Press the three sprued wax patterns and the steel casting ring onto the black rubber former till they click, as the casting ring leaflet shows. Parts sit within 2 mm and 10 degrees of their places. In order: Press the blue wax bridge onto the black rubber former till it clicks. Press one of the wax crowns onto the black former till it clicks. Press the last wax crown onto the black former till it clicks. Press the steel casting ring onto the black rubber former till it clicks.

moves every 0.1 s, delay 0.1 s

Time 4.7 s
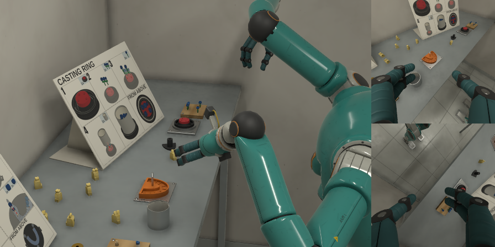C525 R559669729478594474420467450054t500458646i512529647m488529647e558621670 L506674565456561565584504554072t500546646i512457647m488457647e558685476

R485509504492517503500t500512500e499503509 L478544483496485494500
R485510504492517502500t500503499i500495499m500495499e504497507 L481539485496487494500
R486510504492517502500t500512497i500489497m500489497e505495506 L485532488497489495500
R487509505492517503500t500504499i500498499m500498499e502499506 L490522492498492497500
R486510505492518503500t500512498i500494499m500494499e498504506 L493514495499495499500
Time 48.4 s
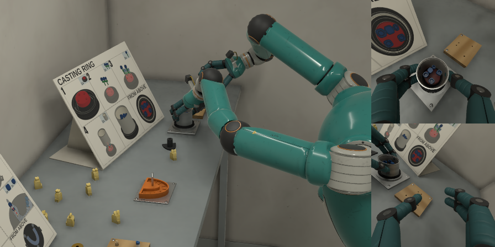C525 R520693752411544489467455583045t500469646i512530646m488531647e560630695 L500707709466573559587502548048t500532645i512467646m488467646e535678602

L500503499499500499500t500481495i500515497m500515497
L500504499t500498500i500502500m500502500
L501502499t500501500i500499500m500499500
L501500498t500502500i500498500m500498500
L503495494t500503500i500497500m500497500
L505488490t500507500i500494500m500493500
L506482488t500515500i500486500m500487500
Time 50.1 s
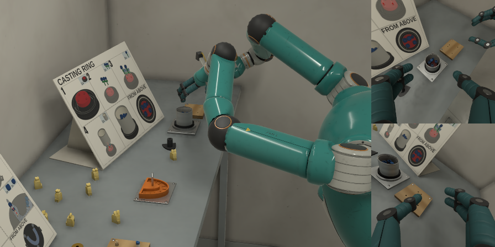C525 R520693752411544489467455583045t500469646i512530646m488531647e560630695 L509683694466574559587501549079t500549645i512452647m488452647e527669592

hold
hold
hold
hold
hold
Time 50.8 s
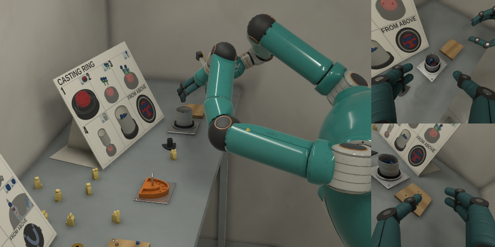C525 R520693752411544489467455583045t500469646i512530646m488531647e560630695 L509683694466574559587501549079t500549645i512452647m488452647e527669592

done
